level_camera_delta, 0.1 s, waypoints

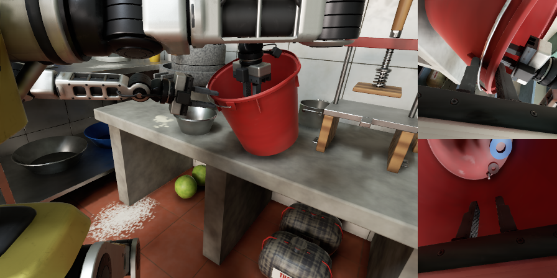R 141 199 718, 16 98 12, 56 1 -83, 27. L 18 188 695, 95 19 24, 19 -98 3, 26. Camera 395, 1 42 91, 100 -3 0

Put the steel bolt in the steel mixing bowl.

R507570514497499499501 L500500500500500500499
